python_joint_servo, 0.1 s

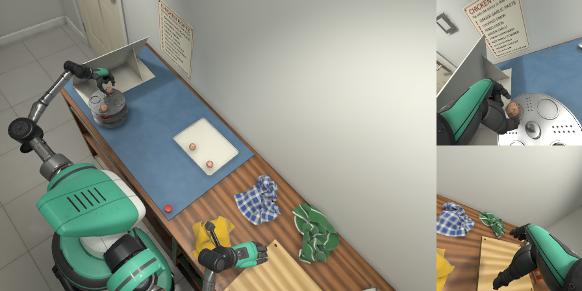R joints 106 99 -49 134 -102 98 -127, 378 -387 304, 21 -11 -97, 88 -41 24, 96, tips 15 -12 123, 21 106 124, 4 106 125, -13 107 122, -28 104 102. L joints 81 104 -60 82 104 -64 3, 432 631 174, 9 -21 -97, -94 -34 -1, 28, tips 15 -17 124, 15 -77 126, 6 -44 74, -10 -40 66, -21 -39 60. Torso joints 206. Base. Camera 67 -382 1354, 42 31 -85, 74 -66 13
right.servo_j([1.855, 1.720, -0.861, 2.339, -1.772, 1.702, -2.213])
right.gripper.move(0.096)
right.move_thumb(0.015, -0.012, 0.123)
right.move_index(0.021, 0.106, 0.124)
right.move_middle(0.004, 0.106, 0.125)
right.move_ring(-0.013, 0.107, 0.122)
right.move_little(-0.028, 0.104, 0.102)
left.servo_j([1.408, 1.811, -1.043, 1.433, 1.823, -1.120, 0.047])
left.gripper.move(0.028)
left.move_thumb(0.015, -0.017, 0.124)
left.move_index(0.015, -0.077, 0.126)
left.move_middle(0.006, -0.044, 0.074)
left.move_ring(-0.010, -0.040, 0.066)
left.move_little(-0.021, -0.039, 0.060)
torso.move(0.206)
base.move(0.000, 0.000, 0.000)

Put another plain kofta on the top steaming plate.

right.servo_j([1.854, 1.718, -0.861, 2.339, -1.774, 1.702, -2.213])
left.servo_j([1.416, 1.750, -0.970, 1.386, 1.785, -1.198, 0.048])
